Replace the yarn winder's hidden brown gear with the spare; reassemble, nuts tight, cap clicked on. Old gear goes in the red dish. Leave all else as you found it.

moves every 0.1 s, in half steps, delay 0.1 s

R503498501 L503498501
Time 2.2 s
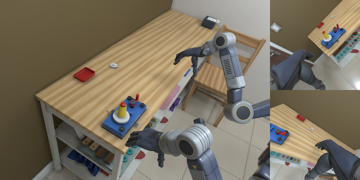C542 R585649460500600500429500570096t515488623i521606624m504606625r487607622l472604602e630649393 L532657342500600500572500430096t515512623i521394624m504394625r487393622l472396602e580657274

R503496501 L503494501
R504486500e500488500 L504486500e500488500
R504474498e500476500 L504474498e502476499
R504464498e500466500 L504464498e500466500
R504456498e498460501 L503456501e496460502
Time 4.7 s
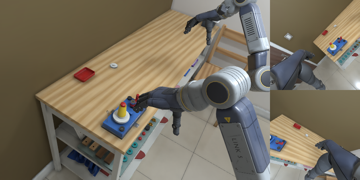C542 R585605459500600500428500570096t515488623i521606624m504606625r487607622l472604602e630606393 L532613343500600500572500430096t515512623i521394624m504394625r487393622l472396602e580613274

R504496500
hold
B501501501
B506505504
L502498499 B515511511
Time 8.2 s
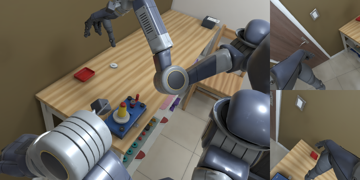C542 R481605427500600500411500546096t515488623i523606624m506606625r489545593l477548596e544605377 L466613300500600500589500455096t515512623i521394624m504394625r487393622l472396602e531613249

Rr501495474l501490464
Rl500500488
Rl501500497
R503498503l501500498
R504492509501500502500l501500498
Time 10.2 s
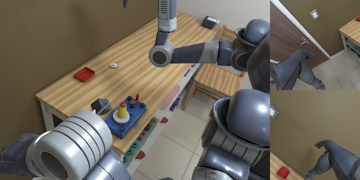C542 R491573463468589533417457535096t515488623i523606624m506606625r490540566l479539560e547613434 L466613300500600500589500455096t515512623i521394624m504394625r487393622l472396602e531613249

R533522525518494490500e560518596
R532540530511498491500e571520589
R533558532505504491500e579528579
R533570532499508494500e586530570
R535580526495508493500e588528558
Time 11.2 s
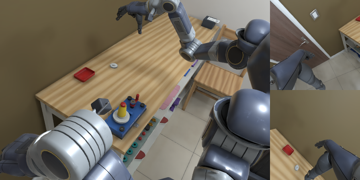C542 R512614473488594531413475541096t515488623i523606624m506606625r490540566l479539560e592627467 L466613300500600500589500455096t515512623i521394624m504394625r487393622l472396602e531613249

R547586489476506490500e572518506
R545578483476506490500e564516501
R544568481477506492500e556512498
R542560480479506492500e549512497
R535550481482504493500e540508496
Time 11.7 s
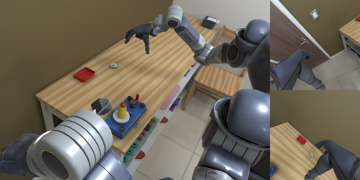C542 R524635468497599510414492550096t515488623i523606624m506606625r490540566l479539560e610631467 L466613300500600500589500455096t515512623i521394624m504394625r487393622l472396602e531613249

R527538482485504496500e533506495
R522528484488504497500e524504494
R517518488490502498500e516504496
R510510493e506502499
Re501500502
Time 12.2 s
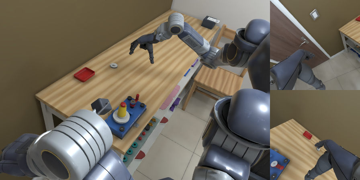C542 R529643464500600500415500553096t515488623i523606624m506606625r490540566l479539560e617633465 L466613300500600500589500455096t515512623i521394624m504394625r487393622l472396602e531613249

hold
hold
hold
hold
R503498501
R504498500
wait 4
Li501500500r500511501l500502501
Li502500500m501500500r500542494l502524507
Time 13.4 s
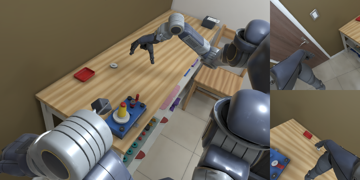C542 R529642464500600500415500553096t515488623i523606624m506606625r490540566l479539560e617633466 L466613300500600500589500455096t515512623i521394624m504394625r487393622l472396602e531613249

Li502500500m502500500r502563467l506554496
Lr503551448l507561468
Ll504538454
Ll502511463
Ll500500484
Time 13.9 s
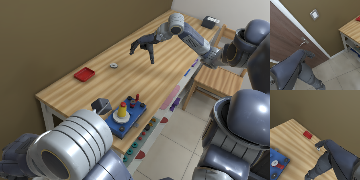C542 R529642464500600500415500553096t515488623i523606624m506606625r490540566l479539560e617633466 L466613300500600500589500455096t515512623i523394624m506394625r490460572l478462569e531613249

Lt500499500i501502501m500501500r500499495l501500494
L507504510500502500500t500491501i501512501m500509500l500500498
L514512529500504500500t500489501i500514501m500512500
L523522549500508500500t500485501i500512500m500512500r500500499
L529530568500510500500t500488500i500510499m500512500
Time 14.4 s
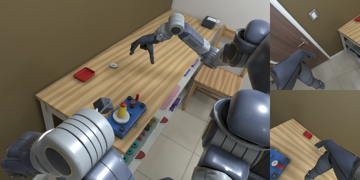C542 R529642464500600500415500553096t515488623i523606624m506606625r490540566l479539560e617633466 L467615304500600500588500453082t515503624i524407626m506404625r490459567l479461560e530615250

L534536579500512500500t500487500i500511500m500512500e486520519
L536540585500514500500t500493500i500511500m500512500e484520520
L537540586501514502500t500494500i500506500m500505500e480522524
L539540586500514500500t500496500i500503500m500505500e475522528
L539538586500514500500e470518532
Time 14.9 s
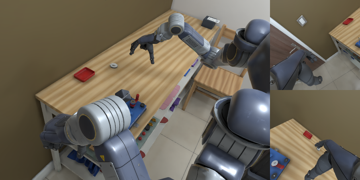C542 R529643464500600500415500553096t515488623i523606624m506606625r490540566l479539560e617633465 L477626327500600500581500442054t515488624i524421625m506419625r490460566l479461560e525621256

L537538586502514499500t500496500i500503500e469518535
L537540586502512499500t501483498i499509499m500509498r500500497l500499498e466518538
L537540586500512500500t500495500i500503500m500503500r500500499l501500500e464516544
L539538586501514502500t500503500i500497500m501499500e464516548
L536538585501514502500r500500501l500500501e465514552
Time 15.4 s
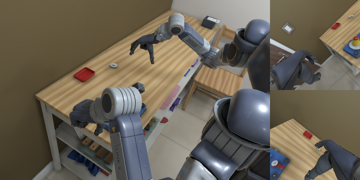C542 R529642464500600500415500553096t515488623i523606624m506606625r490540566l479539560e617633465 L487637351501600500573499432036t516477624i523427625m506426625r490460565l479461559e515626268

L536540585500514500500r500500501e465514556
L537540586502514499500m500499500e467514560
L538540584502514499500e470514563
L538538584501514502500e474514567
L536538585501512502500e478512570
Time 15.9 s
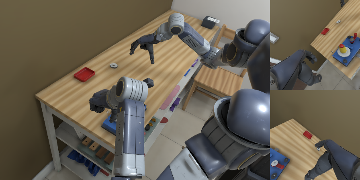C542 R529642464500600500415500553096t515488623i523606624m506606625r490540566l479539560e617633466 L497648375501600500563499423048t515485624i523422625m507422625r490460566l478461560e506629285

L536540585500512500500e480510571
L536540585502514499500e485510572
L536540585503514501500e489508572
L534542581503512501500
L535548576500512500500
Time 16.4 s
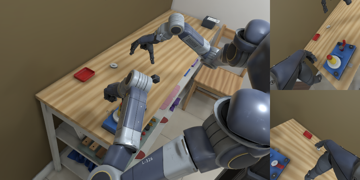C542 R529642464500600500415500553096t515488623i523606624m506606625r490540566l479539560e617633466 L507660400500600500553500415048t515485624i523422625m507422625r490460566l478461560e503632306

L528558560500510500500
L515570535503506501500e516522517
L505568513
L502554499
L500532496
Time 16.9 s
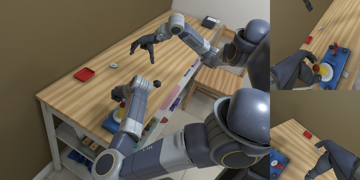C542 R530643464500600500415500553096t515488623i523606624m506606625r490540566l479539560e617633466 L512677412500600500547500412048t515485624i523422625m507422625r490460566l478461560e507637312

hold
L499500498
hold
hold
hold
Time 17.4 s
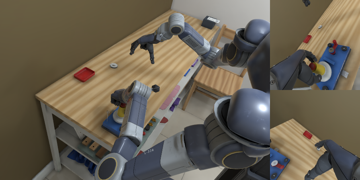C542 R530643464500600500415500553096t515488623i523606624m506606625r490540566l479539560e617633466 L511680411500600500548500412048t515485624i523422625m507422625r490460566l478461560e507638311

hold
L503498497
L502498495
hold
L501498497
hold
Lt500495500i500505500m500505500
hold
L501498497500502500500t500495500m500505500
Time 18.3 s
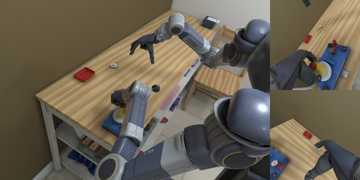C542 R530643464500600500415500553096t515488623i523606624m506606625r490540566l479539560e617633466 L512680411500600500548500412044t515483624i523424625m507424625r490460566l478461560e507638311

Lt500496500i500504500m500505500
Lt500496500i500504500m500505500
L501500497i500504500m500505500
Lt500496500i500504500m500505500
Lt500501500i500504500m500499500
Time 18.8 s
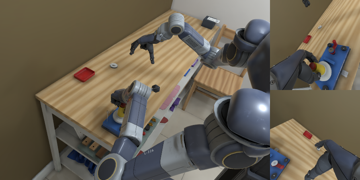C542 R530643464500600500415500553096t515488623i523606624m506606625r490540566l479539560e617633466 L512680411500600500547500412032t515478624i524430625m507431625r490460566l478461560e507638311

Lt499500500i500499500m500501500
Lt501482496i499507498m499509497r500500498l501500499
Lt503467489i498515496m499516494r500500497l501500497
Li498515496
Li498516495m500517493r500500497l501500497
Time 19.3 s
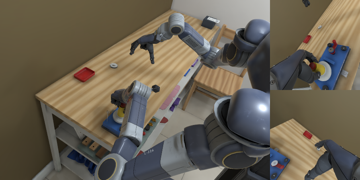C542 R530643464500600500415500553096t515488623i523606624m506606625r490540566l479539560e617633466 L512680411500600500547500412027t516474624i523432625m506432625r490460563l479461557e507638311

L501496497r500500497l500500498
L501492497l500500498
L501492497t502470489r500500497l500500498
L502490499t502468488i498516495m499518493l500499498
L501486497t503464485i498518494m499520492r500499497l500499498
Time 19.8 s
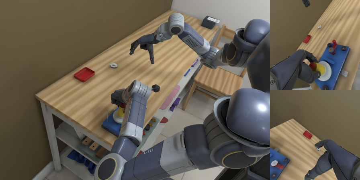C542 R529643464500600500415500553096t515488623i523606624m506606625r490540566l479539560e617633466 L512680411500600500547500412027t516475624i524433625m507432625r491460559l479460554e507638311

L501484497t503460482i497520493m498522490l500499498
L502482499t504459480i497521492m498523489r499499498l500499498
L503490497t504459481r499499498
L501494497l500499499
L499494498
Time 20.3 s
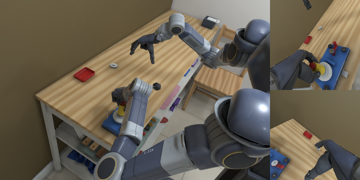C542 R530642464500600500415500553096t515488623i523606624m506606625r490540566l479539560e617633465 L512677411500600500547500412026t516474624i524434625m504433625r490458556l478459551e507637311

L501492497t503460481r500498499
L501490497
hold
hold
L501496497
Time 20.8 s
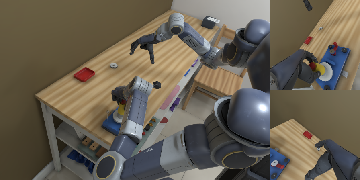C542 R530643464500600500415500553096t515488623i523606624m506606625r490540566l479539560e617633466 L512675411500600500547500412026t516474624i524434625m504433625r490457556l478458551e506637311

L501478497t501466486i498517495m501519492e489486505
L501458497t500471489i498514496m501516493e482478510
L501448497t499475491i498512496m501515494e483478512
L500446500t499478493i498511497m501513495e484476513
L496448506t500480494i498510497
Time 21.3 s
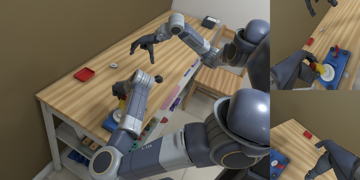C542 R530642464500600500415500553096t515488623i523606624m506606625r490540566l479539560e617633465 L512665411500600500547500412027t514475624i524434625m506432626r490457556l478458551e502632314

L492456517t500480494i498508498
L480482539t501481494i498507498m500512495
L468512562t501481495m500511496
L465544567t501482496
L469570561e511506541
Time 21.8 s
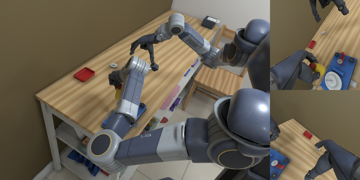C542 R529643464500600500415500553096t515488623i523606624m506606625r490540566l479539560e617633465 L505664424500600499547499412027t514476624i524434625m507432626r490457556l478458551e501628325

L472582556i499506498e515508541
L471584554e520510546
L471582554t502482495i499506499e524510551
L472580551e525506554
L479570542t502483495m499510496
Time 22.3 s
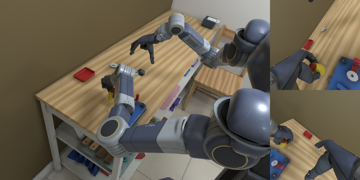C542 R530642464500600500415500553096t515488623i523606624m506606625r490540566l479539560e617633465 L497686440500600499547499412027t514475624i524434625m507432626r490457556l478458551e507629338

L484558529
L492546512501498502500
L498534501
L501518497
hold
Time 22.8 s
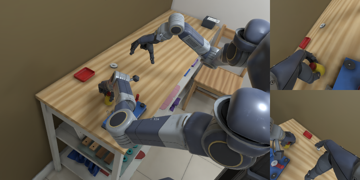C542 R530643464500600500415500553096t515488623i523606624m506606625r490540566l479539560e617633465 L495698445500600499547499412027t515475624i524434625m506432625r490457556l478458551e511631344

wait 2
Lt501492498i499503499m500505498
Lt500500501i500501500m500501500
Lt500501500i500498500m500498500
Lt500502500i500497500m500497500
Lt500503499i500496500m500496500
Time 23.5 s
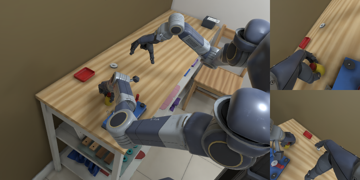C542 R530643464500600500415500553096t515488623i523606624m506606625r490540566l479539560e617633465 L495698445500600499547500412031t515478625i524432625m506431626r490457556l478458551e511631344

Lt500506500i500492500m500493500r500501502l500501501
Lt500504500r500504504l500500503
Lr500501505l500501503
Lr500501503l501502506
Lr500499505
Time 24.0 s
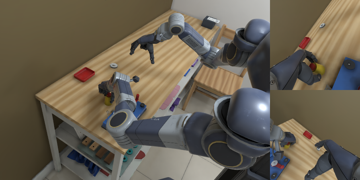C542 R530643464500600500415500553096t515488623i523606624m506606625r490540566l479539560e617633465 L495698445500600499547500412044t515482624i524424625m506423626r490459560l478459554e511631344

L501490497l500500503
L498472496l500500502
L498462496502500499500r500500502
L500464496
L500474496r500501501l501500501
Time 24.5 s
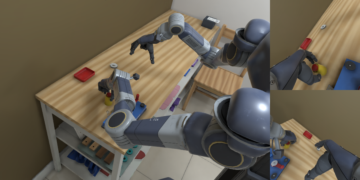C542 R530643464500600500415500553096t515488623i523606624m506606625r490540566l479539560e617633465 L494692444500600500547500412044t515482624i524424625m506423626r490459565l478461559e509630342

L501488497r500501501
hold
hold
Lt500495500i500505500m500506500
L501498497
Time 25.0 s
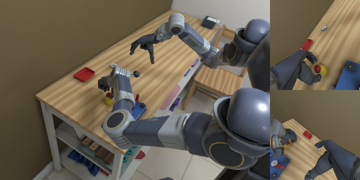C542 R530643464500600500415500553096t515488623i523606624m506606625r490540566l479539560e617633465 L494690444500600500547500412042t515482624i524425625m506424626r490460566l479461560e509629342

Li500505500m500506500
Lt500496500i500505500m501506500
Lt500496500i500505500m501506500
Lt500496500i500505500m500506500
Lt500496500i500505500m500506500
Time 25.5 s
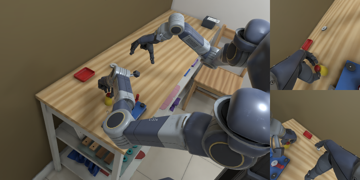C542 R530643464500600500415500553096t515488623i523606624m506606625r490540566l479539560e617633465 L494690444500600500547500412026t515475624i524433625m507435626r490460566l479461560e509629342

Lt500496500i500505500m500506500
Lt500496500i500505500m500506500
Lt500501500i500505500m500501499
Li500505500
Li500506500
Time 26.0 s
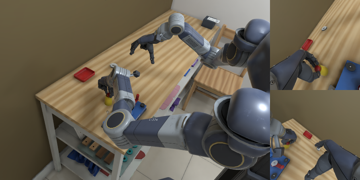C542 R530643464500600500415500553096t515488623i523606624m506606625r490540566l479539560e617633465 L494690444500600500547500412020t515474625i524440626m507439625r490460566l479461560e509629342

Lt501493499i499501499m500504499
Lt501487498i499502499m500506499r500500498l500500498
Lt501485496i499502498m499506498r500500497
Lt501488497i499505498l501500497
L498490494i499506498m499506497r500500497
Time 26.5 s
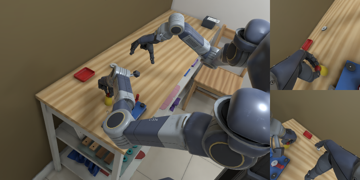C542 R530643464500600500415500553096t515488623i523606624m506606625r490540566l479539560e617633465 L494690444500600500547500412016t515471624i524440625m506440625r490460563l479461558e509629342

L490470491r500500497l501500497e485484496
L469468483m500506498
L440488467r500500497l500500498
L421512458t500489497l500500498
L416532455
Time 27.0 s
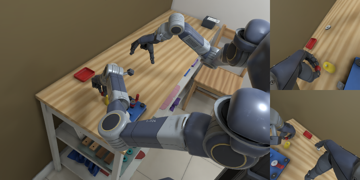C542 R530643464500600500415500553096t515488623i523606624m506606625r490540566l479539560e617633465 L482687438500600500547500412012t516469624i524442625m506442625r490460559l479461554e505627337

L418542456t500490498r500499498l500499498
L421546458t500495499i499502499m500502499
L434542463t499505503i501499502m501499502r500500508l500501507
L465524478t499503503i501500502m501501502l500501507
Lt500502502i501501501
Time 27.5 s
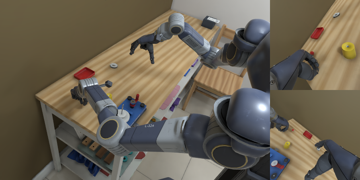C542 R529643464500600500415500553096t515488623i523606624m506606625r490540566l479539560e617633465 L463698429501600500547500412003t515463624i524445625m506446625r491460564l479461558e505629336

Lt500496500i500505500m500504500
L503498497500500500500t500495500i500504500
Lt500495500
Lt500499500
L501498497t501493498i499504499m499504499r500500498l500500499
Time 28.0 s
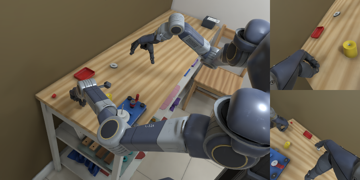C542 R530643464500600500415500553096t515488623i523606624m506606625r490540566l479539560e617633465 L463698429501600500547500412000t515460625i524449626m507449625r490460566l479461559e506629336

Lt501488495i498506497m499506497r500500497l500500497
Lt501486495i498507497m499507497l501500497
Lt501496499i499502499m500502499r500500497l501499497
Lt501498499r500500497l501499498
Li499502499m500501499l500500498
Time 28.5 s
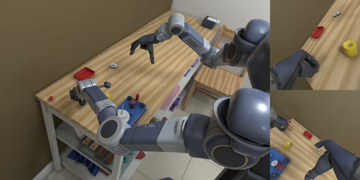C542 R530643464500600500415500553096t515488623i523606624m506606625r490540566l479539560e617633465 L463698429501600500547500412000t515458624i524450625m506450625r491460562l479460555e506629336

Lr499499498l500500499
hold
Lt500499500i500498501m500502499
Lt500511503i501484504m499508491
Lt500526504i499465504m499513473r500500502l500500501
Lt498539501i496455499m500509459r500500503l500500502
Lt501537498i492463496m501500464r500500504
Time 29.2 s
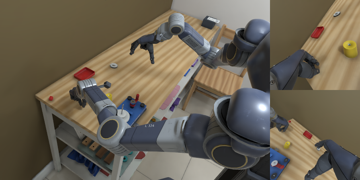C542 R530643464500600500415500553096t515488623i523606624m506606625r490540566l479539560e617633465 L463698429500600500547500412017t515475627i524425630m505462606r490459561l479460555e506629336

Lt501530496i494477495m501493477l500500502
Li495490496r500500502l500500502
Lm500498497r500500502
Lt499498500i498501500l501501502
L501482497t499489501i499507501
